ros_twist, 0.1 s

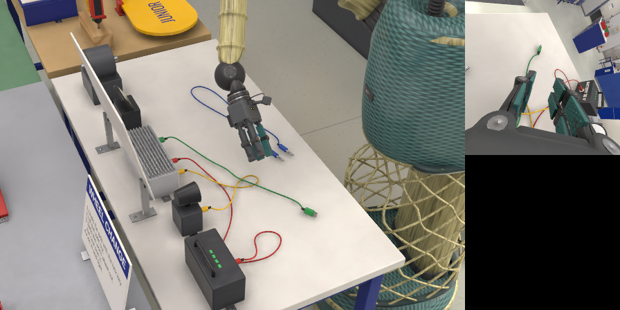R 568 136 110, -19 77 -61, 64 57 52, 35. Camera 966 1433 1313, -18 -72 -67, -97 23 2

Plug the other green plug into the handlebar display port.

twist: {linear: {x: -0.112, y: 0.193, z: -0.035}, angular: {x: -0.13, y: 0.93, z: 0.30}}
gripper: {position: 0.036}
